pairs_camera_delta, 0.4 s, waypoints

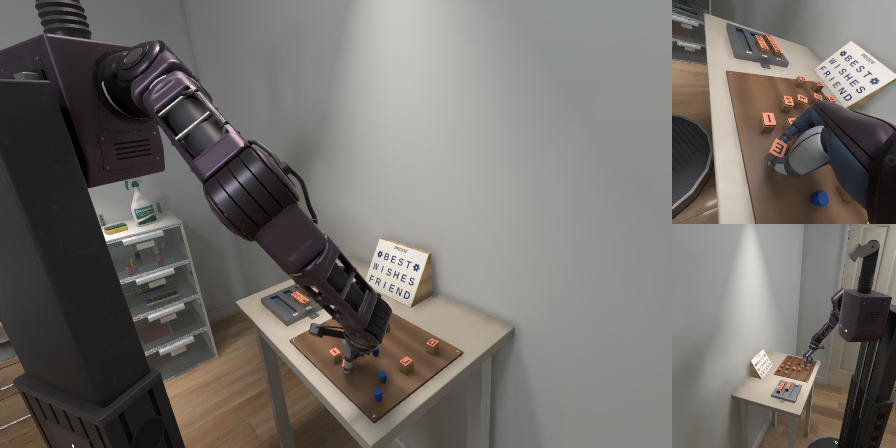R 25 277 670, -14 93 34, 14 -32 94, 9, tips 13 22 105, 13 52 105, 6 36 60, -8 34 53, -18 33 49. Base. Camera 491, -11 -95 -30

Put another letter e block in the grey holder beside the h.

position x=-1 y=-14 z=-4 grip=-9 thumb thumb_x=+1 thumb_y=+12 thumb_z=-4 index index_x=+2 index_y=-11 index_z=-4 middle middle_x=+0 middle_y=+0 middle_z=-4 ring ring_x=+0 ring_y=+0 ring_z=-3 little little_x=+1 little_y=+1 little_z=-2 | base forward=+0 left=+0 turn_left=+0.0
